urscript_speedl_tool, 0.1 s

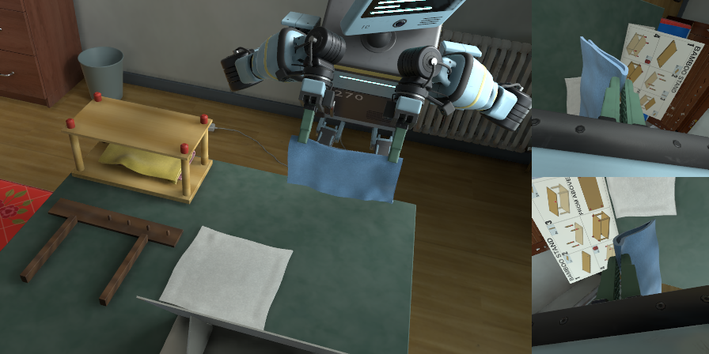R 127 655 912, -18 77 -61, 21 64 74, 5. L 318 653 858, -21 76 -61, -22 -64 -73, 4. Base. Camera 981, 4 65 76, 100 -7 0

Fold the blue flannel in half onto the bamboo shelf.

speedl(in_tool([0.000, 0.000, 0.000, 0.00, 0.00, 0.00]), a=5) # right
rq_move(255) # right
speedl(in_tool([0.000, 0.000, 0.000, 0.00, 0.00, 0.00]), a=5) # left
rq_move(255) # left
set_base([-0.018, -0.137, 0.00])
